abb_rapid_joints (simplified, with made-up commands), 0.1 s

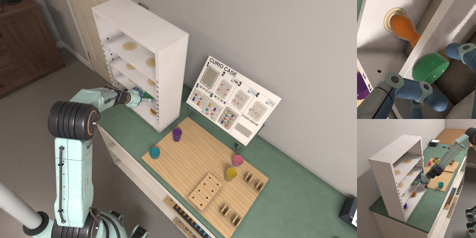R joints -23 22 104 105 -29 -79, 597 145 194, 67 -18 -72, 69 -19 70, 71, tips 0 28 103, 44 25 147, -45 26 147. Torso joints 264. Base. Camera 6 -301 1071, 54 21 -82, 45 -89 7
MoveAbsJ [-23.4,21.8,104.0,104.8,-29.1,-79.1], v10, fine, tool0;
g_MoveTo 70.9;
Set_thumb [0.0,28.1,102.5];
Set_index [44.2,25.4,146.6];
Set_middle [-44.5,25.5,146.6];
Set_torso [264.4];
Set_base [0.0,0.0,0.0];

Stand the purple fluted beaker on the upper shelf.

MoveAbsJ [-25.7,20.6,109.5,89.9,-32.0,-63.1], v600, fine, tool0;
g_MoveTo 71.1;
Set_thumb [0.0,28.0,101.7];
Set_index [44.4,25.3,146.9];
Set_middle [-44.2,25.4,146.8];
Set_base [0.0,-0.1,0.0];
